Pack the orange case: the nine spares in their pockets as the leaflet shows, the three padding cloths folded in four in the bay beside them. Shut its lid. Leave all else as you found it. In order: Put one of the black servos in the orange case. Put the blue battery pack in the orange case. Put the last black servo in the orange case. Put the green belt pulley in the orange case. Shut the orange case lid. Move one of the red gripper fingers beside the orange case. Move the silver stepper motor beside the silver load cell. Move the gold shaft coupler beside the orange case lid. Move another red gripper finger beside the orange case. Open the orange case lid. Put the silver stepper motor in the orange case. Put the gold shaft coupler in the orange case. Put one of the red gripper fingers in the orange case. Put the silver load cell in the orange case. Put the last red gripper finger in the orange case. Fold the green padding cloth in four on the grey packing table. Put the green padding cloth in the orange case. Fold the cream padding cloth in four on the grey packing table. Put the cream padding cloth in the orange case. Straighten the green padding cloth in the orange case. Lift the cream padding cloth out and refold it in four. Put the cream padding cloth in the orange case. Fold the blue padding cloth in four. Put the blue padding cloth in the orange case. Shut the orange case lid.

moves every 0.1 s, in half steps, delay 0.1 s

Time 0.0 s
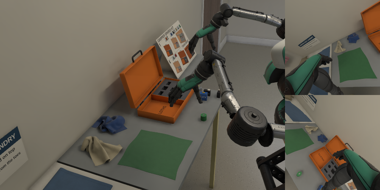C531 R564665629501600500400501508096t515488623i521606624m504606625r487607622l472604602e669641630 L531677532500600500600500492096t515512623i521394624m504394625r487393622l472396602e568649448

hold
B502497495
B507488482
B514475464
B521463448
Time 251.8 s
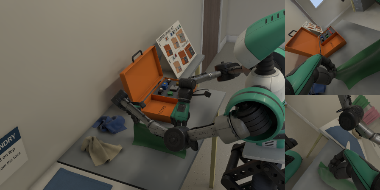C531 R532731550501600500460500408000t516546622i522554625m504549623r490543556l478542551e595698632 L475731574500600500460500409000t517456622i523444625m506449623r490457556l478458551e521698497

R513526525 L511524526
R511524526 L511524526
R511524526 L513524525
R513524527 L513526527
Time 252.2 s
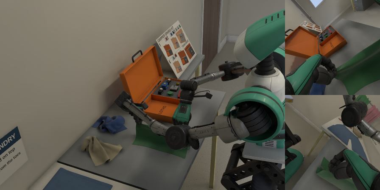C531 R534736555501600500460500408000t516546622i522554625m504549623r490543556l478542551e601699634 L478737580500600500460500409000t517456622i523444625m506449623r490457556l478458551e523698501

R513526527 L513526527
R513528525 L511524526
R510528524 L511526526
R511528526 L510526524
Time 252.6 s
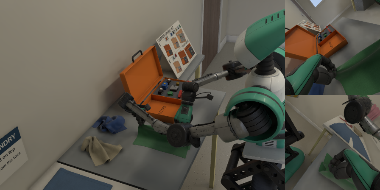C531 R537742560501600500460500408000t516546622i522554625m504549623r490543556l478542551e607699637 L480742585500600500459500409000t517456622i523444625m506449623r490457556l478458551e525699504

R510526524 L512526523
R510528524 L512526523
R512528523 L513528525
R510528524 L513528525
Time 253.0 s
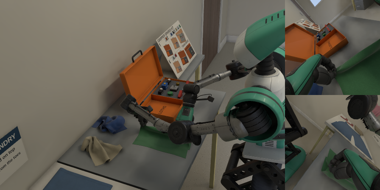C531 R539748565501600500460500408000t516546622i522554625m504549623r490543556l478542551e612699638 L483748590500600500459500409000t517456622i523444625m506449623r490457556l478458551e526698508

R512524521 L510524522e501488515
R508520518 L508520516e499486511
R506516513 L504514511e498490507
R503512508 L505510509502500499500e500494506
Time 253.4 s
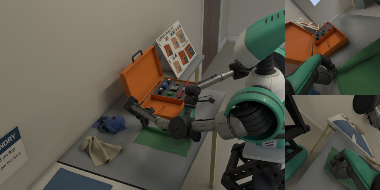C531 R541752569501600500460500408000t516546622i522554625m504549623r490543556l478542551e616699639 L485752594500600500459500409000t517456622i523444625m506449623r490457556l478458551e527696512

R501506504
hold
L500500500
hold
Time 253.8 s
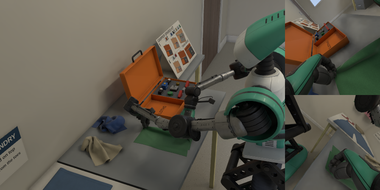C531 R542753570501600500460500408000t516546622i522554625m504549623r490543556l478542551e617699640 L485753595500600500459500409000t517456622i523444625m506449623r490457556l478458551e527695513

hold
R501498502 L501500502
R502498506 L502500506
R504500511 L505500509
R508500516 L506498513e499486509
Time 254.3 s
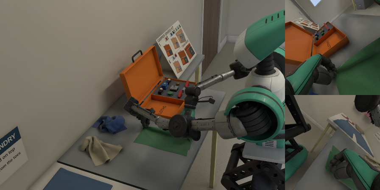C531 R542753570501600500460500408000t516546622i522554625m504549623r490543556l478542551e618699640 L485754595500600500459500409000t517456622i523444625m506449623r490457556l478458551e527695513

R508500518 L505500513e498482511
R508500518 L503500516e499482515
R508502518 L507502514e502488518
R506500519 L505500515e504486518
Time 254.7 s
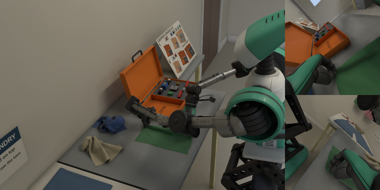C531 R543753574501600500460500408000t516546622i522554625m504549623r490543556l478542551e620698641 L486754598500600500459500409000t517456622i523444625m506449623r490457556l478458551e527692516

R505498513 L504498511
R503500509 L502500506
L501500504
R501500502
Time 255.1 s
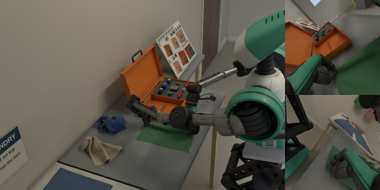C531 R544753577501600500460500408000t516546622i522554625m504549623r490543556l478542551e622696642 L487754600500600500459500409000t517456622i523444625m506449623r490457556l478458551e528690518

hold
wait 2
Rt503519490i499489495m501495496r500499502l500499501 Lt502479489i498511495m499506496r500501502l500501501
Rt501497499i501503499m501508501r500499504l501499503 Lt500501498i500499499m500493500r500502506l501502505
Rt499482502i501513500m502517502r500497507l501497506 Lt498516501i500490500m500484502r500503507l501502507
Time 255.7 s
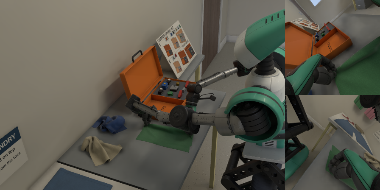C531 R544754577501600500460500408000t516546622i523554625m505550623r490542557l478541551e622696642 L487754600500600500459500409000t517456622i524443625m506449623r490458557l478459551e529689519

Rt498478503i500514501m501518503r500498508l501498507 Lt498520502i500488501m500483503r500501507l501502506
Rt498479502i500512500m501515502 Lt498519503i500489501m500486502l500501504
Rt499491501i500504500m500505501 Lt499508502i500496501m500495501r500499503l500500502
Rt500499500l500500501 Lr500500502
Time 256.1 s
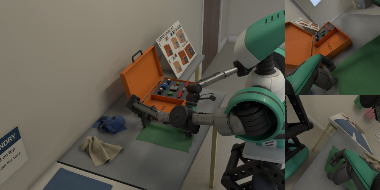C531 R544754577501600500460500408029t515525624i524569625m506569625r490540565l479539559e622696642 L487754600500600500459500409028t515475624i524432625m506431625r490460564l479461559e528689519

Rr500500501 Lt500499500m500501500
Rm500499500 Lm500501500
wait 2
R502492499 L500492500
R502484499 L501484497
R499472496 L501470496e481500477
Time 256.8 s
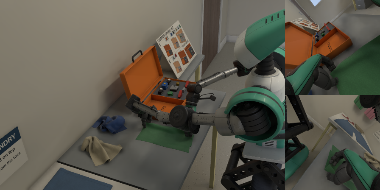C531 R544753577501600500460500408027t515526624i524568625m506568625r490540566l479539559e622696642 L487753600500600500459500409028t515474624i524432626m506432625r490460566l478461559e528689519

R499462492 L499462492e477494470
R496456482 L494456483e473492463
R493458473 L490458472e472498457
R488464458 L486464458
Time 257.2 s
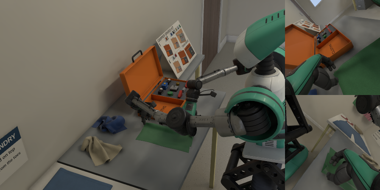C531 R544746576501600500460500408027t515526624i524568625m506568625r490540566l479539559e621695643 L487746599499600500460500409028t515474624i524432626m506432625r490460566l478461559e524689513

R484470448 L481470450
R484474442 L479474444499500498500
R484474442 L479476444
R484478448 L480478448
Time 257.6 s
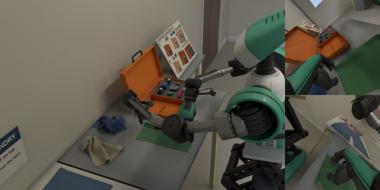C531 R541740566501600500460500408027t515526624i524568625m506568625r490540566l479539559e613696640 L483740590499600501460500408028t515474624i524432626m506432625r490460566l478461559e519690502

R487482456 L483482455
R491486467e469500489 L487486468
R495490479 L493492479
L497494491
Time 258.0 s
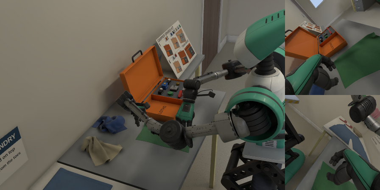C531 R538736557501600500460501408027t515526624i524568625m506568625r490540566l479539559e605698637 L479736581500600501460500408028t515474624i524432626m506432625r490460566l478461559e517691494

hold
hold
L500500500
hold
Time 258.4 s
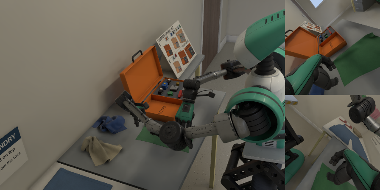C531 R538736556501600500460500408027t515526624i524568625m506568625r490540566l479539559e604698636 L479736580500600500460500408028t515474624i524432626m506432625r490460566l478461559e517691493

R499500498i500499500m500499500 L500500500500498500500t500499500i500501500m500501500
L500500500500494500500
R499502498 L501504497500488500500
R499506498 L502506495500480500500
R499508498 L502508495500474500500
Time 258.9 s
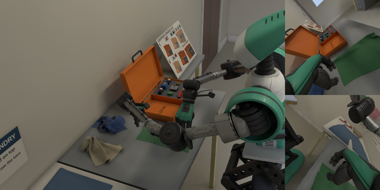C531 R538736556501600500460500408027t515526624i524567625m506567625r490540566l479539559e604698636 L479736579500600500463500407026t515474624i523433626m506433625r490460566l478461559e517692492

R499510498 L503508497500468500500
R499510496 L503510497500464500500
R501510496 L502510495500462500500
R501510496 L504512494500464500500
